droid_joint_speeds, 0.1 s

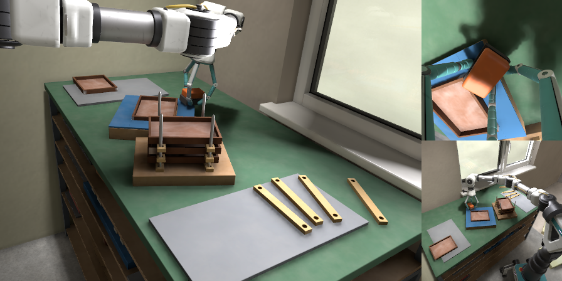R joints 82 68 -77 57 -87 89 -49, 574 -554 859, 1 14 -99, -80 -59 -9, 45, tips 0 -44 198, 17 14 197, -18 11 197. Torso joints 300. Base. Camera -606 -572 1290, 90 -4 -44, -1 -100 8

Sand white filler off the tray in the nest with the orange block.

[-0.11, 0.29, 0.01, 0.40, 0.06, -0.07, 0.10, 0.83, 0.000, 0.000, 0.000, 0.000, 0.000, 0.000, 0.000, 0.000, 0.000, 0.000, -0.002, 0.001, -0.01]
